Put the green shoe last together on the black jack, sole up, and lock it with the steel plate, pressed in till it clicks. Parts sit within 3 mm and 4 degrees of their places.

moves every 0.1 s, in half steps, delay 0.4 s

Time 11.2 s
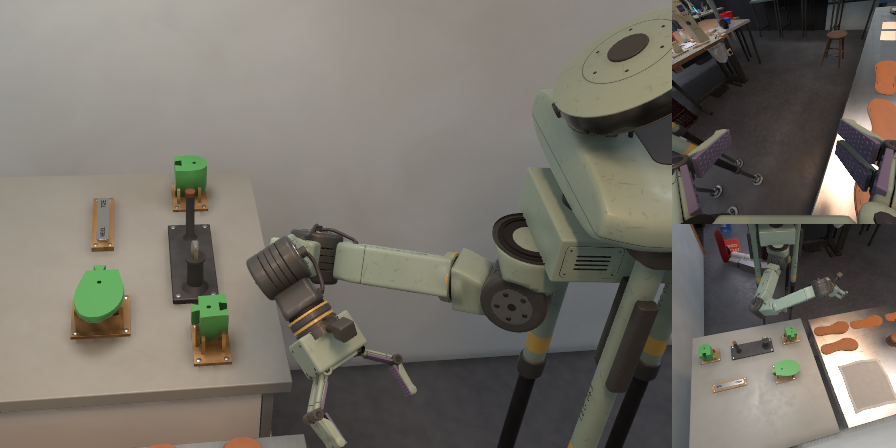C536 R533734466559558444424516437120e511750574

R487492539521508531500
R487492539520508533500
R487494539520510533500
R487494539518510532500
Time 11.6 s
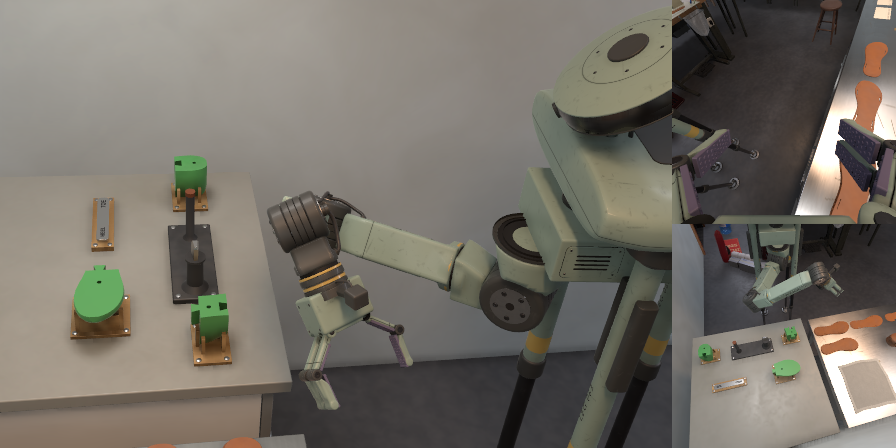C536 R531729475542576450418507443120e513734580

R487494541518510532500
R487494543518510532500
R487494543516510532500
R485494545516510532500
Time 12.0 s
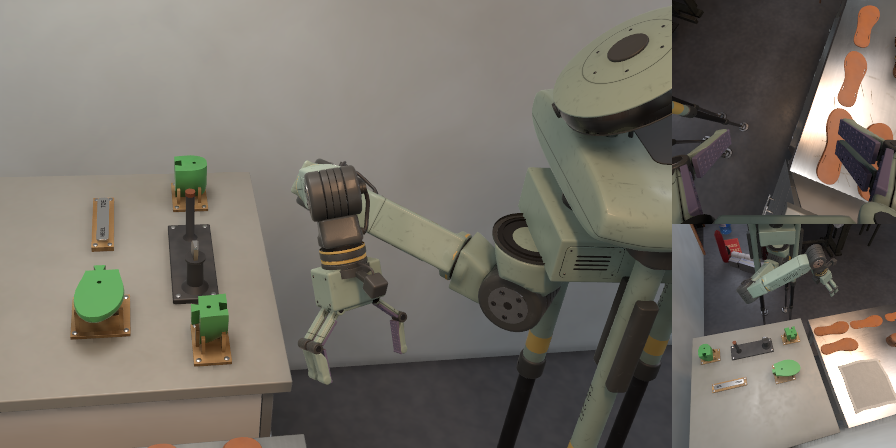C536 R528727484519589459414495449120e517721585

R484494549516510532500
R483494556518510532500
R480494566516512532500
R476492582515514524500e560474557
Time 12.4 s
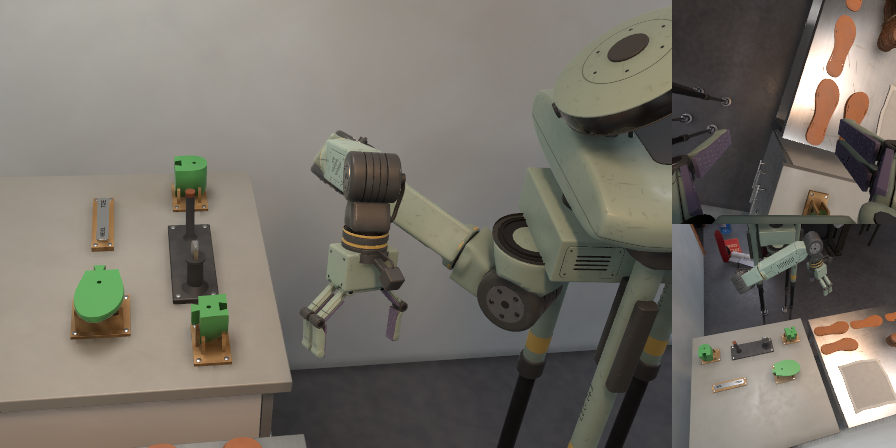C536 R525726493494595470414480454120e523711590

R472492599514516516500e576480573
R472492605511514509500e586486574
R471496607509514505500e587496569
R471496609510514499500e591496563
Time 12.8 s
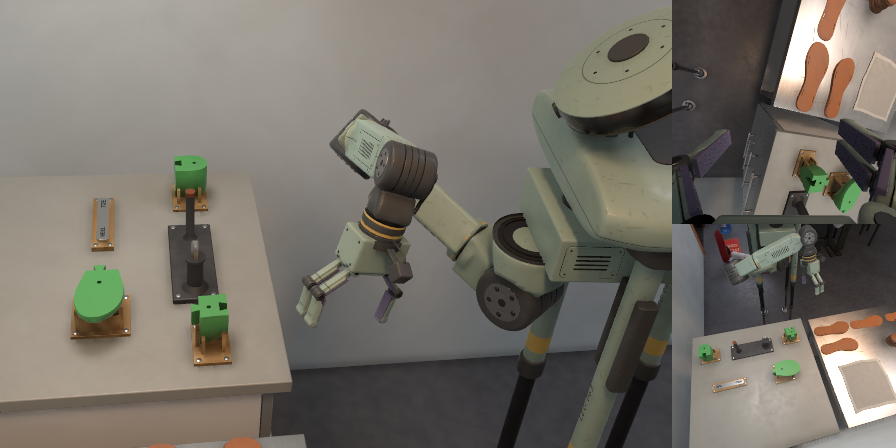C536 R520725507470594483416466459120e533705600

R472496605509512495500e583498550
R471496607507514489500e582492542
R472498605506514487500e573492531
R472498605507514489500e560496523
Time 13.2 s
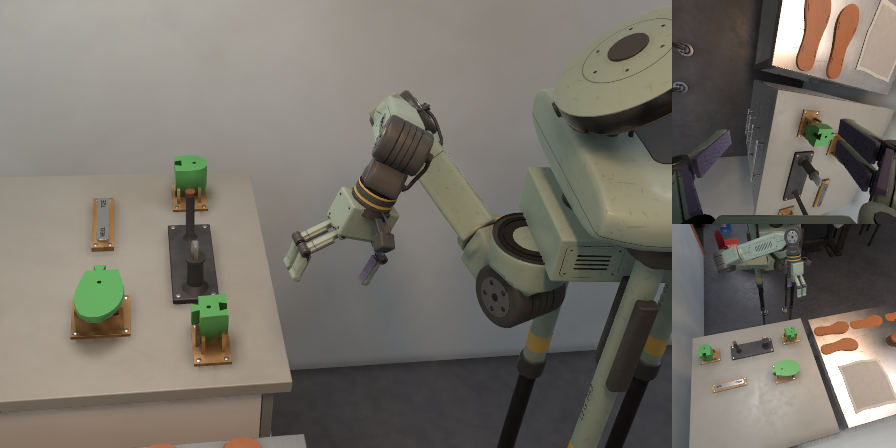C536 R514724530465594493413465465120e551704615

R471498607509514495500e568486518
R472500605511512505500e568490518
R470500605514512514500
R473500590513508514500
